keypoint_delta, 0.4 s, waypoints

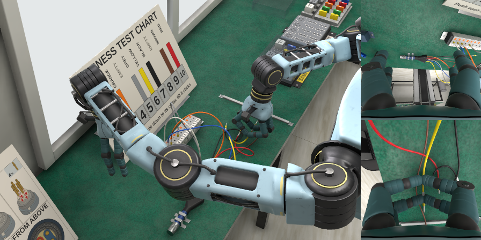R 223 1088 1047, -11 98 -14, -82 -1 57, 0, tips 19 -4 111, 19 7 111, -19 10 107, -19 -2 107. L -115 948 857, 34 94 -4, 33 -8 94, 112, tips 19 66 131, 19 -66 131, -19 -66 131, -19 66 131. Base. Camera 1121, 1 70 71, 100 -1 0

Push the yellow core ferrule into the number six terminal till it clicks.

R504477504484495481484495481t500501497i500496496m500501500r500499500 L500500500500500500500500500 B500500500
